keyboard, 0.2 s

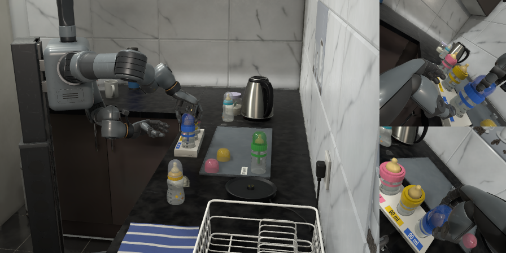R -14 581 1828, -1 100 1, 99 1 15, 45, tips 16 16 124, 26 79 125, 6 77 125, -14 43 57. L -115 640 1850, 95 26 -15, -16 0 -99, 64, tips 17 -6 124, 27 -87 125, 6 -87 125, -13 -40 67. Base. Camera 727, 0 32 95, 100 1 0

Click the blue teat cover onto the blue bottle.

R> f5 x15 L> x1
